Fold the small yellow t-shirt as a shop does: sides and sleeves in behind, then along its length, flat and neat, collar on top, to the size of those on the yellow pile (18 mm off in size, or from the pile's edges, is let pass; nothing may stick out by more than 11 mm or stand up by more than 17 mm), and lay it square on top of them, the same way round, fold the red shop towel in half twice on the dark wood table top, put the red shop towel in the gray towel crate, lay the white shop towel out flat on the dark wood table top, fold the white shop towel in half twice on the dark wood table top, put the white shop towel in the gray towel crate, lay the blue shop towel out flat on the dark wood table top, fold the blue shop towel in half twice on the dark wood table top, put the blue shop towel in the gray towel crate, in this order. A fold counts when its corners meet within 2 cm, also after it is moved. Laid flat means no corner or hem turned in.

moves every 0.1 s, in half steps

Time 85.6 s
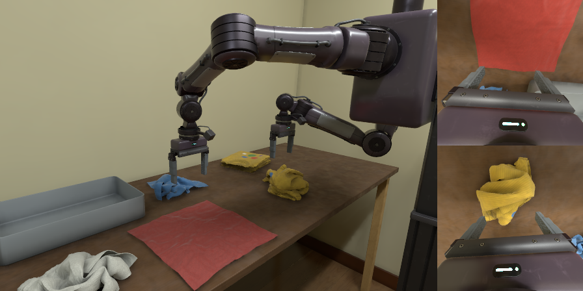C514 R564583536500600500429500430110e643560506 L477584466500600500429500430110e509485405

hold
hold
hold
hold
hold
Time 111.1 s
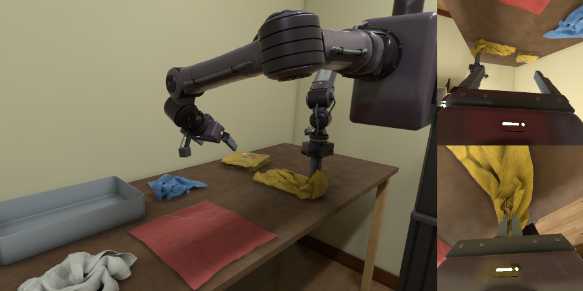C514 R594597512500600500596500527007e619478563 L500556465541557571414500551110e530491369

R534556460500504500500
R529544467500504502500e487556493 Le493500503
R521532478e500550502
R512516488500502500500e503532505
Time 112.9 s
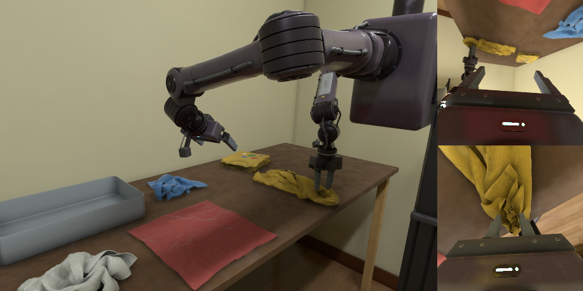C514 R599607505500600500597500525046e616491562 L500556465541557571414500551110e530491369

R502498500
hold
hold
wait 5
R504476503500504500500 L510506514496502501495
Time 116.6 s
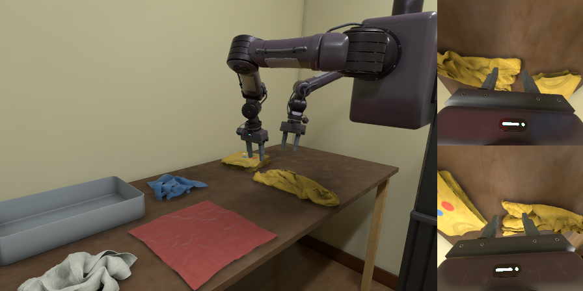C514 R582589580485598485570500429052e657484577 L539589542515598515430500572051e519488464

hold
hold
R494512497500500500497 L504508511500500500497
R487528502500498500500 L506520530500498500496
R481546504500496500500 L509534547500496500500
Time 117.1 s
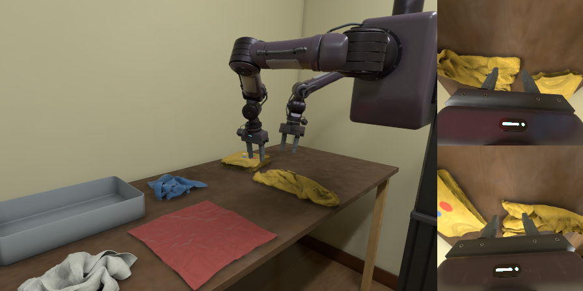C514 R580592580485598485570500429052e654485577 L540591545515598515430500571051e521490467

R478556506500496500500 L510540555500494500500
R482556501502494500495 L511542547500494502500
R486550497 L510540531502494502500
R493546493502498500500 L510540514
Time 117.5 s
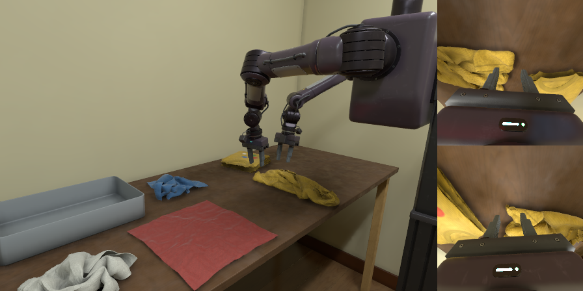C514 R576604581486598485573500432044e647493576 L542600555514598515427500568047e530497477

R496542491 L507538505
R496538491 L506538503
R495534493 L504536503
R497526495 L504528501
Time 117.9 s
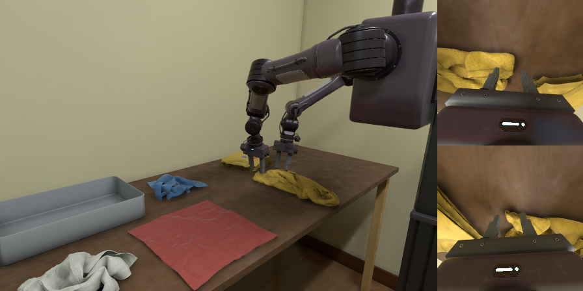C514 R575613580486598485573500432044e643499574 L543609557514598515427500568047e535504480

R497516495 L502518498500500500500
R499508494 L501510494
hold
hold
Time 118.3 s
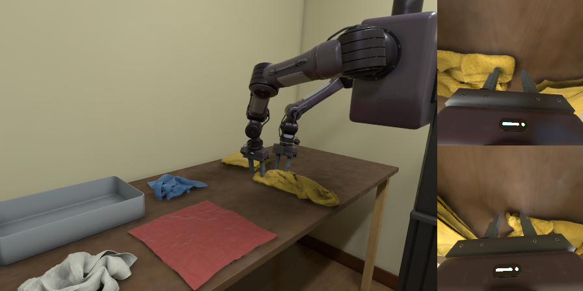C514 R575616580486598485573500432044e642500574 L544612557514598515427500568047e537506481

hold
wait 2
R500496498 L501496496
L501496494
L499496494
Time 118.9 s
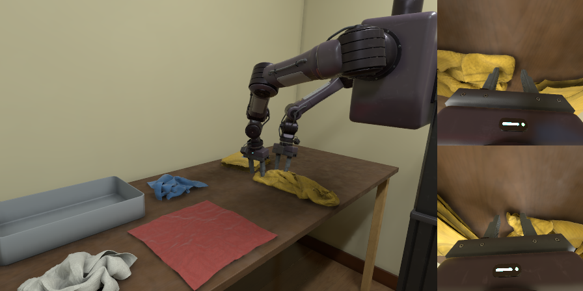C514 R574616580486598485573500432044e642500574 L544612557514598515427500568047e537506481

hold
hold
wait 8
R501500496
R499504496
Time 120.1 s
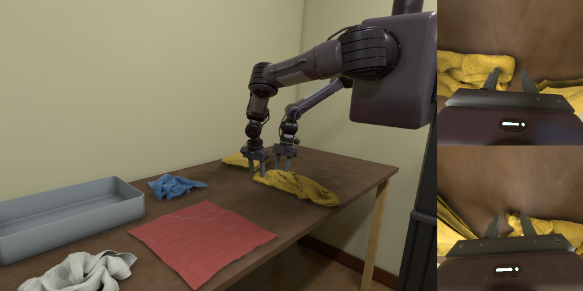C514 R574616580486598485573500432044e642500574 L543612557514598515427500568047e536505481

R499508496
R499510496
R499510496
R501506494
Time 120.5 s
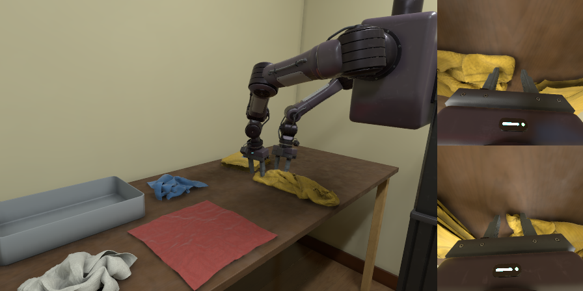C514 R574618579486598485573500432044e641502573 L543612557514598515427500568047e536505481

R501504494
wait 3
R501502496 L501498496
hold
hold
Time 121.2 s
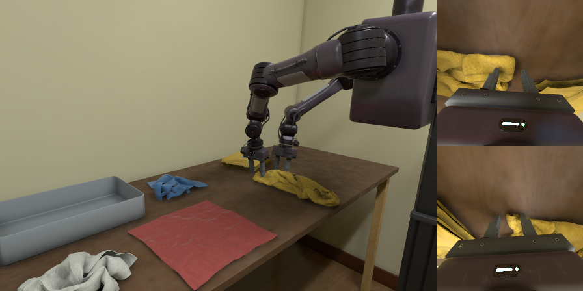C514 R574618579486598485573500432044e640502573 L544612557514598515427500568047e536506481

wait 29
R501502496500500500492 L501500494500500500490
R501502496500500500483 L503504494500500500480
L503506494
L503504494
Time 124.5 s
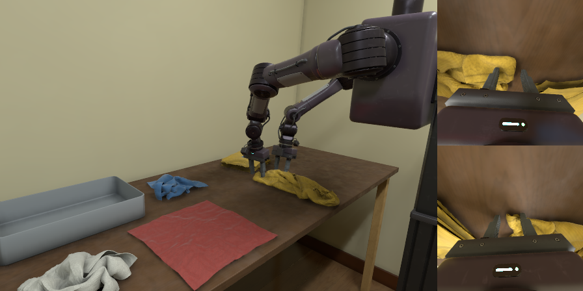C514 R574618579486598484573500432043e640502573 L544613557514598515427500568041e537506481

hold
hold
R502502498502500500490 L501498496500500500491
hold
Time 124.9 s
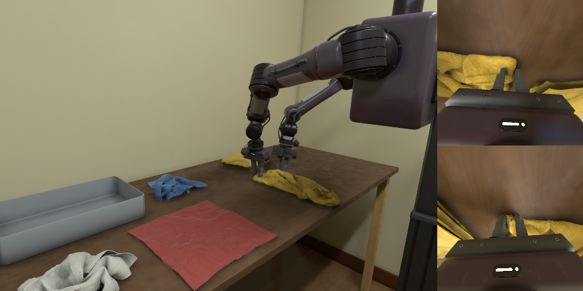C514 R574618579486598484573500432017e640502573 L544613556514598515427500568018e537506481

hold
hold
R500502498500500500492 L501500496500500500491
hold
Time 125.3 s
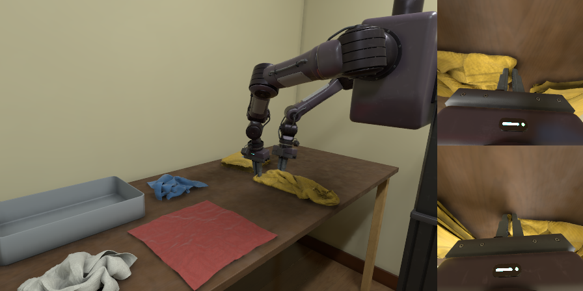C514 R574618579486598484573500432009e641502573 L544613556514598515427500568009e537506481

hold
hold
R502502498502500500495 L499498496500500500495
hold
hold
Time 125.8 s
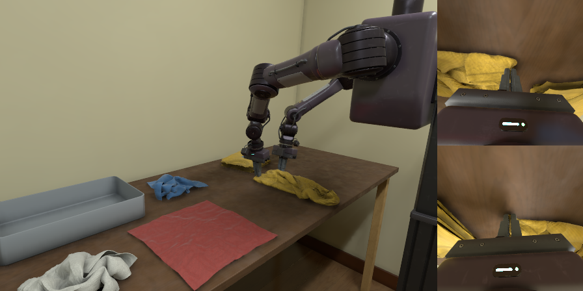C514 R574618579485598485574500432004e641502573 L544613556514598514427500568003e537506481

L500498498
hold
hold
L501498496
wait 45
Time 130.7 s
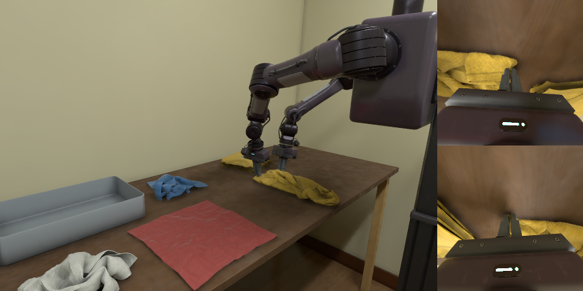C514 R574618579485598485574500432004e641502573 L544613556514598515427500568003e537506481

R503488496 L499486494
R505472497 L498472491
R507454497 L494456487
R509442498 L494448480502500498500e469464484
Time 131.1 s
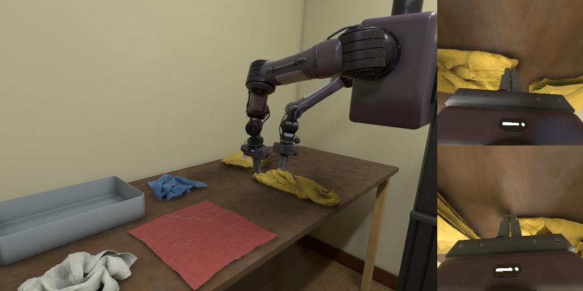C514 R575613579486598485573500432004e644499574 L543608555514598515427500568003e533503479

R511440496498502500500 L490446478
R511444496498502502500 L489452473503502496500
R512448500495502505500 L488456469505504495500
R516450501493502505500 L487460463505504493500
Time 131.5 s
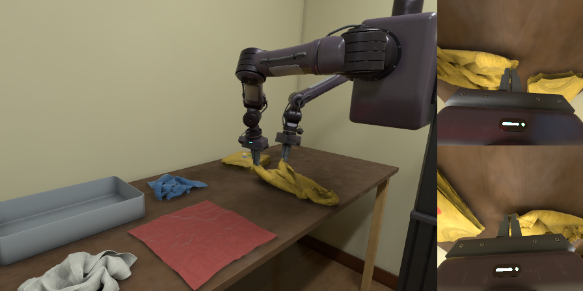C514 R577601579483597483573500431004e651492577 L541597550516597517427500569003e524495471

R518452501493504505500 L486460459507504493500
R518454503495504507500 L485462450507504493500
R524458505495504507500e536478503 L482466444507502493500
R524460505493504505500e530482502 L481470441507502493500
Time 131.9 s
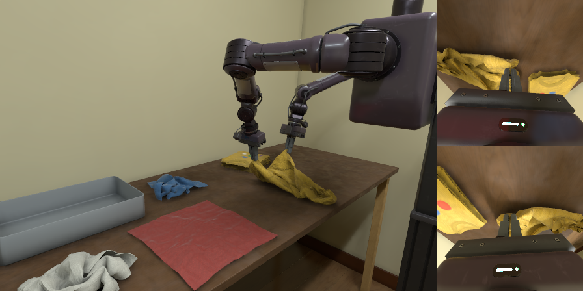C514 R581591581478595479571501429004e661488577 L537589540521595522429500570003e515490457

R520468504495502503500 L485478450505504493500
R516480503497502504500 L489486463
R508490502 L494492480
L499498494500500498500
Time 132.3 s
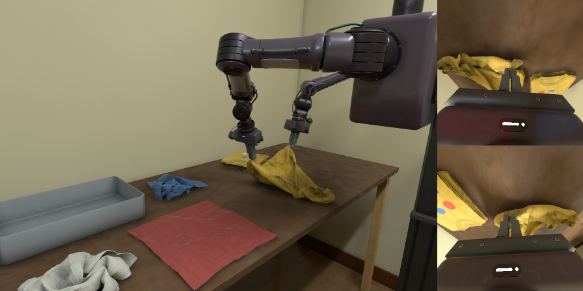C514 R585586581476594477569500428004e666486577 L535586532524594524430500572003e511489447

R500498500
hold
R500498498500500500500 L501498496
hold
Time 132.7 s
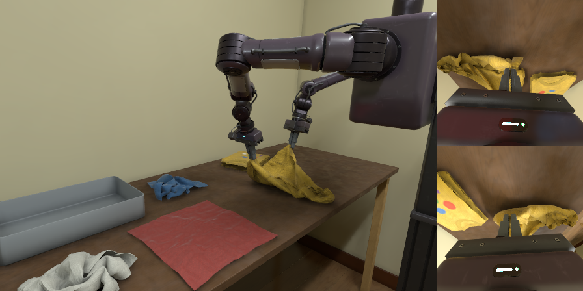C514 R585586582476594477569500428004e666486577 L535586532525594524430500572003e511489447

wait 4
R501498496
hold
hold
R505486493500500502500 L500486488502500498500
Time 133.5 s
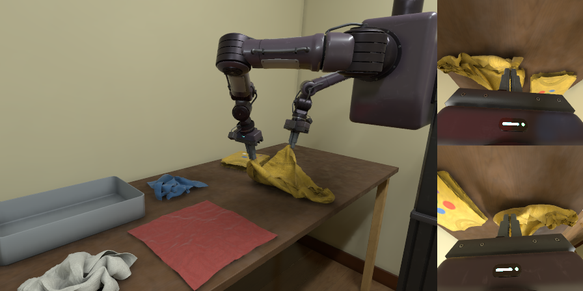C514 R585586582476594476569500428004e666486577 L535586532525594524430501572003e511489447

R511472488497500504500 L498472477505500497500
R516454481495500503500 L499454465509500494500e486480446
R519442475495500503500e533482496 L500442455510500490500
R519436473495500505500e532478492 L497438451510500490500
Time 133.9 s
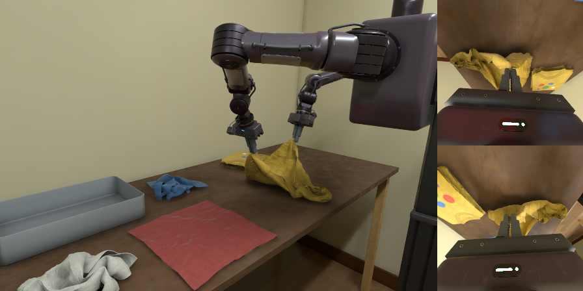C514 R588576578473593474569500428004e674484576 L534575525530590530430500571003e508485435

R519436475495500505500 L497438455510500490500
R519440477495500505500 L498440457510500490500
R516438479495500505500 L500436459510502490500
R519438477493498505500 L500436459508502489500
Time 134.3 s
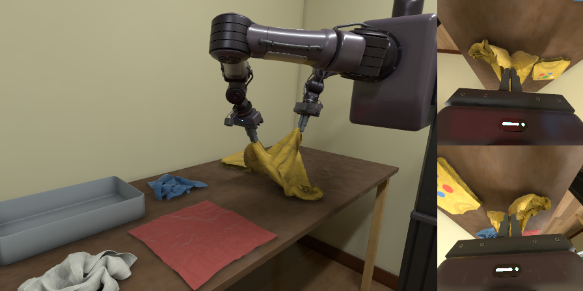C514 R592563573469590471569500428004e683481574 L534562516537585537430499572003e507482418

R519436477495498505500 L500436459509500487500
R518436479495500505500 L502436460511500488500
R516434479495500505500 L501434462510500490500
R516434479495500505500 L501434464510500490500e516490448
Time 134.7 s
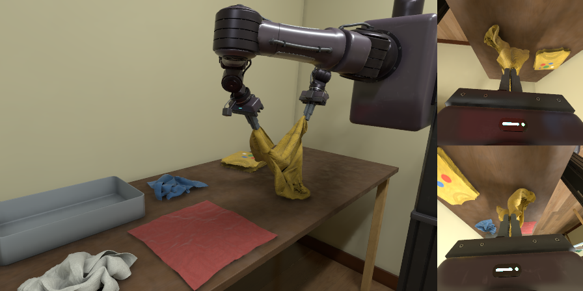C514 R596548569466588467570500428004e691480571 L534548507544579543430500571003e510482403

R516434479493500505500 L501434465510500490500
R516434479493500507500 L503434466508500491500
R516434481493500507500 L503434466505500493500
R516432481493500507500 L503432466507502493500
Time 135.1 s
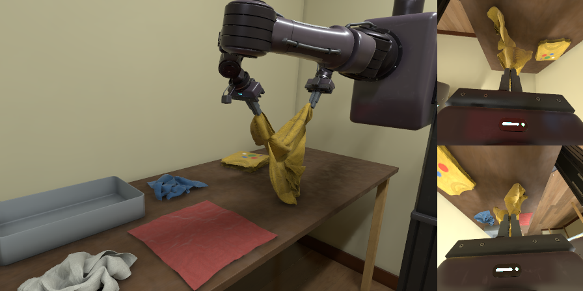C514 R599534565461584463569500428004e697479568 L534533500548573548430500571003e514481392

R516432481493500507500 L502430468508502491500
R514432480493500507500 L502430468508500491500
R514430480493500507500 L502430468507500493500
R514430480492498509500 L504430470505500493500
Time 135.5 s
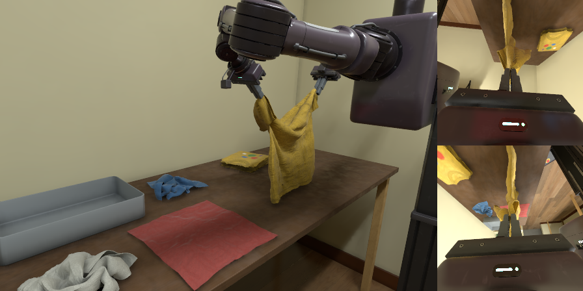C514 R602519561457580458569500428004e701479566 L534518493552567552430499571003e519482384

R514430482492498509500 L503430472506500491500
R514428482493500507500 L503430472508502491500
R514428482493500507500e507486493 L503428472507502493500
R514428482492500509500 L503426472507500493500
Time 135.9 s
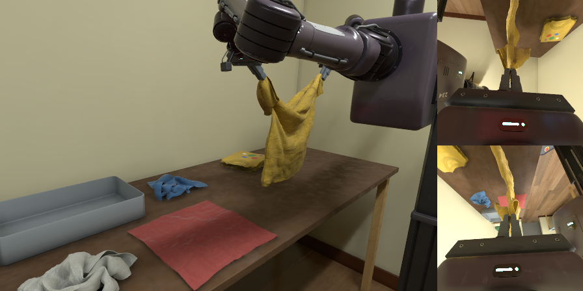C514 R605503557452575454569500428004e704478564 L534502487556562555430500572003e521483379

R513428484493500507500 L505428474508500491500
R511442486495500505500 L504442478505500493500
R506460489495500505500 L503460486503500496500
R505478495e503492496 L502478492
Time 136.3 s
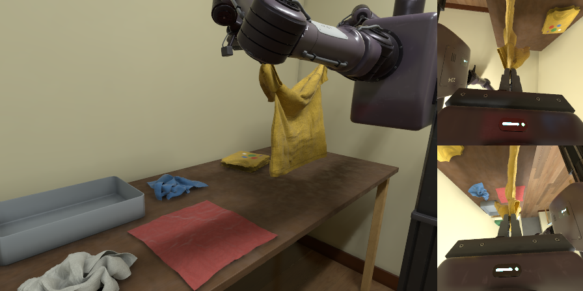C514 R606492555449571451569500428004e704476563 L535491483558557557430500571003e523483378

L502492498502502498500
hold
L502500498500500500500
hold
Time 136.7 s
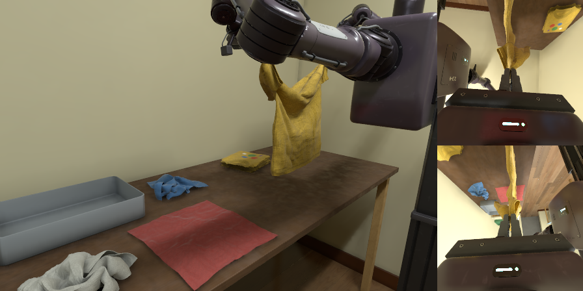C514 R607492555449571451569500428004e705476563 L535491484559557557430500572003e523483378

hold
L504500499
R502500498
hold
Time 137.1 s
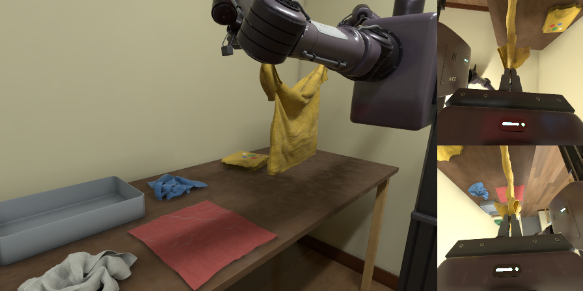C514 R607492555449571451569500428004e705476563 L535491484559557557430500572003e523483378

hold
hold
hold
hold
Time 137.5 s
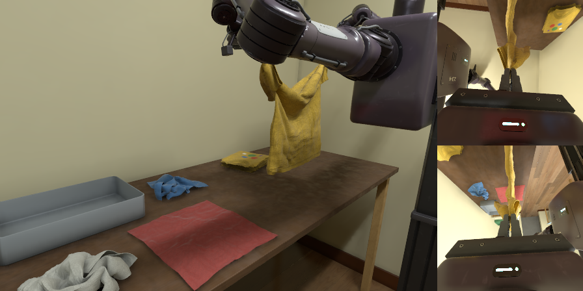C514 R607492555449571451569500428004e705476563 L535491484559557557430500572003e523483378

hold
hold
hold
hold
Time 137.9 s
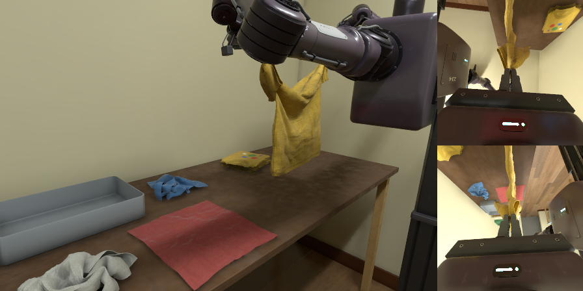C514 R607492555449571451569500428004e705476563 L535491484559557557430500572003e523483378

hold
hold
hold
hold
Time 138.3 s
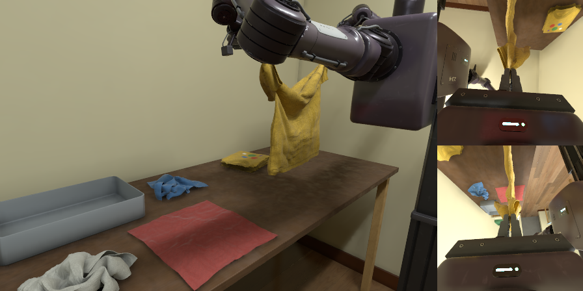C514 R607492555449571451569500428004e705476563 L535491484559557557430500572003e523483378

hold
hold
hold
B494500500
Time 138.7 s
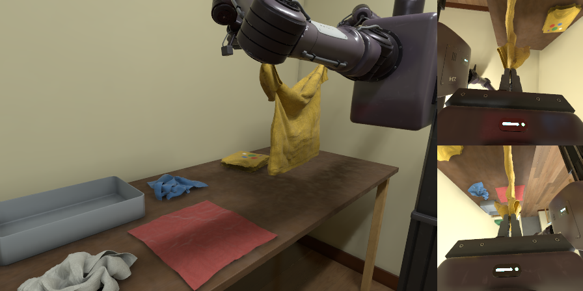C514 R607492555449571451569500428004e705476563 L535491484559557557430500572003e523483378

B482500500
B467500500
L512494488 B455500500
B446500500
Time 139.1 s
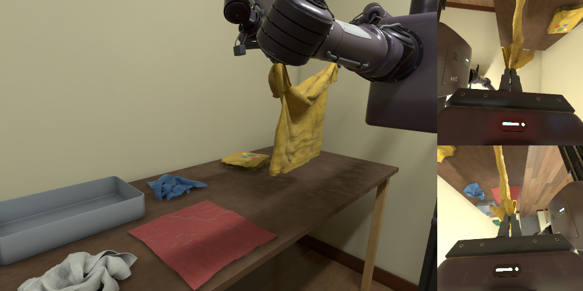C514 R617492544450571451569500428004e714476553 L546491473559557557430500572003e532484368

B441500500
B439500500
B442500500
B448500500
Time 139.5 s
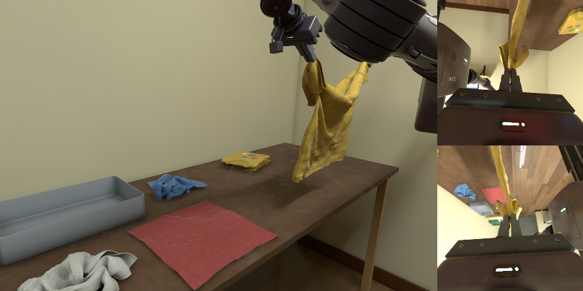C514 R636492525449571451569500428004e732476535 L565491454559557557430500572003e550483350

B457500500
B469500500
B482500500
hold
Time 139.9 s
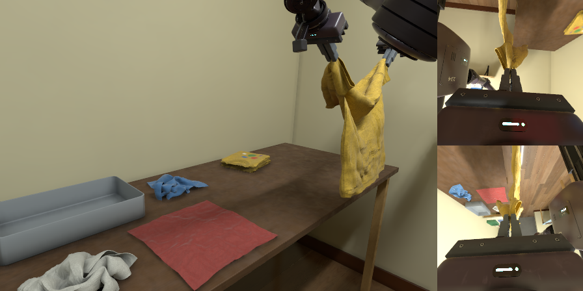C514 R645492516449571451569500428004e742475525 L574491445559557558430500572003e560483340

hold
hold
hold
hold
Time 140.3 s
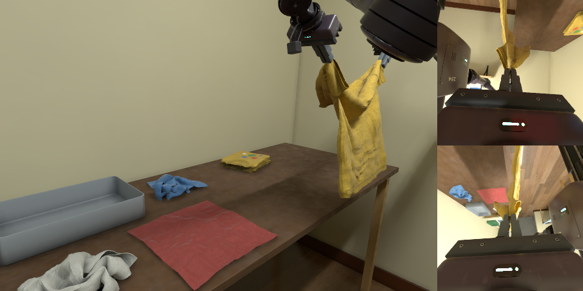C514 R643493518450571451569499428004e742475525 L571491447559557557430500572003e560483340

hold
hold
hold
hold
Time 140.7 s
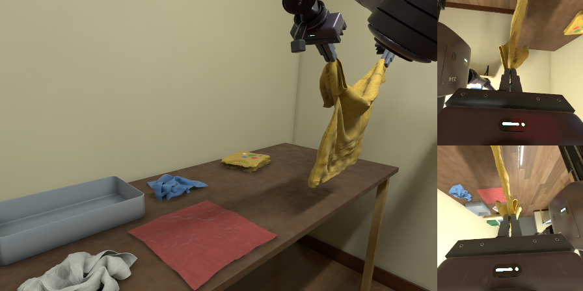C514 R644492517449571451569500428004e742476525 L573491446559557557430500572003e560483340

hold
hold
hold
hold
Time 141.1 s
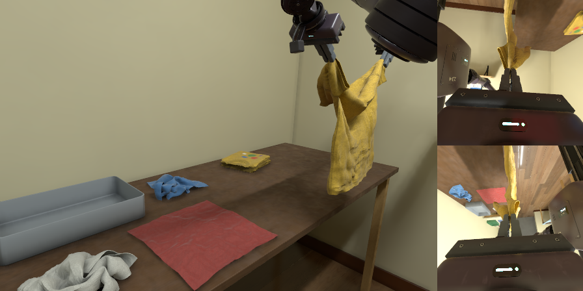C514 R644492517449571451569500428004e742476525 L572491446559557557430500572003e560483340

hold
R503516496502500498500 L501516496497500504500
R505536497505500497500 L500538492495500505500
R507558495505500495500 L500560488492500509500
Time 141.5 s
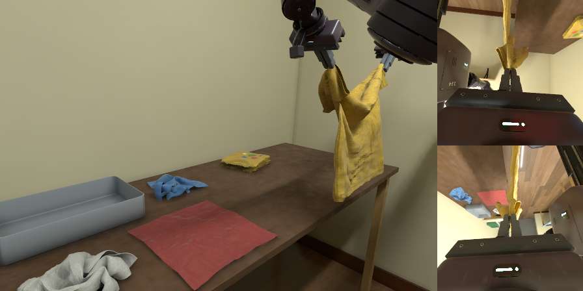C514 R644498516451573452569500428004e743477524 L572497445557560556430500572003e560484339

R507572493507498493500 L501576486489500512500
R507578493507498493500 L499582485488498512500
R505580495508500491500 L496582487488498512500
R505580497510500492500 L498582489487500514500
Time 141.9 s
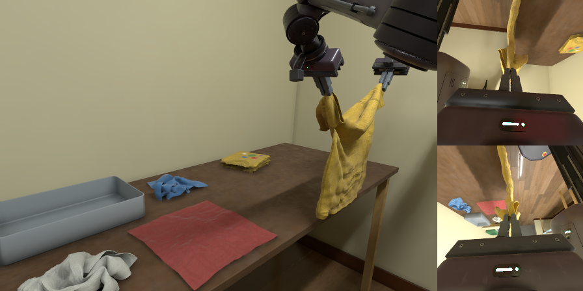C514 R645515515456578456570500429004e745481524 L571515442551570551430500571003e562486338

R503580496510500492500 L498582489488500512500
R501580496507500493500 L498584491490500510500
R501582496507500493500 L495584493492500511500
R500584498507500493500 L495584495492500509500
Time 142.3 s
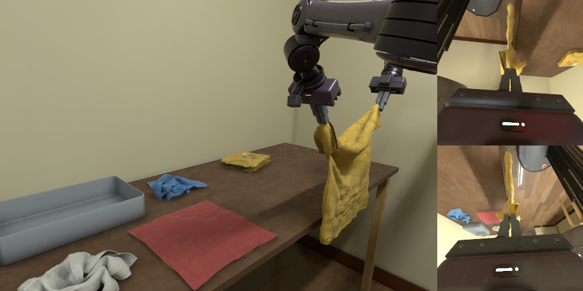C514 R645534515461583461570500429004e745484524 L570534441545577545430500571003e562487338

R498584498507500493500 L496584497492500509500
R496584499507500493500 L496582497492498509500
R496580501507500495500e482496511 L494580497492498509500
R498576502507500495500e479492512 L494576499493500507500
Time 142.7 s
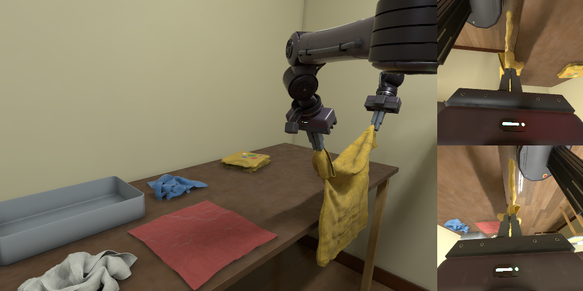C514 R644552515465587464571500429004e742484526 L569552441541582540430500571003e560488340

R497570504507500493500 L494572501493500507500
R493566507502500490500 L489566506489500504500e474496538
R485564513498500489500 L484562511488500500500e468492551
R477562522496500487500 L474560519486500499500
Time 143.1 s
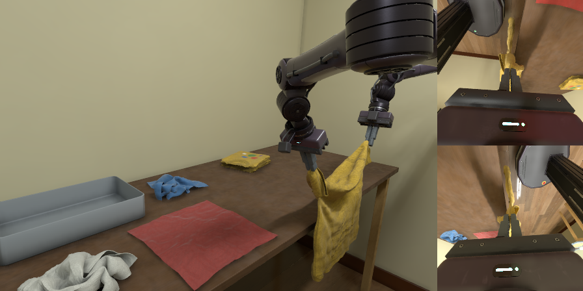C514 R642565517471589465571496429004e734482531 L566565442540585534430504571003e555488347

R468558530496500487500 L468560526486502497500
R461554535496500487500 L461556535486502497500
R456552540496500489500 L453550542486500497500
R448548547496500489500 L448546547486500499500
